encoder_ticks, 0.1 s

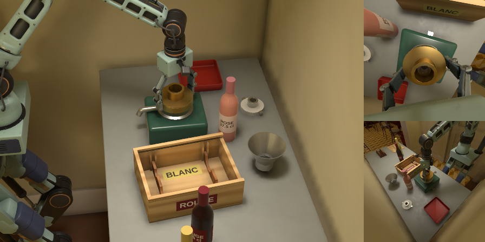R joints -23 36 -32 88 21 62 45, 574 8 126, 1 0 -100, -85 -52 0, 113. Torso joints 333. Base. Camera 407 -1457 1373, 9 73 -67, 99 -12 1
1787,2460,1684,3044,2282,2752,2559,113,333,0,0,2048

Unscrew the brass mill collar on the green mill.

1836,2447,1758,3039,2231,2749,2289,103,333,0,0,2048
